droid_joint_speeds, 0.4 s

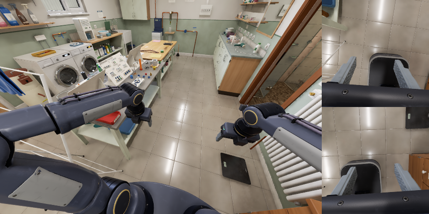R joints -19 -3 -4 113 -25 65 23, 369 -211 263, 20 0 -98, 0 -100 0, 70. L joints -1 -2 16 113 -24 65 25, 371 199 263, 21 0 -98, 0 -100 0, 70. Torso joints 470. Base. Head 14 43. Camera 50 20 709, 71 18 -68, 25 -97 0

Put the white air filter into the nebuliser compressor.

[0.00, 0.00, 0.00, 0.00, 0.00, 0.00, 0.00, 0.36, 0.00, 0.00, 0.00, 0.00, 0.00, 0.00, 0.00, 0.36, 0.000, 0.119, 0.000, 0.000, 0.00, 0.00]
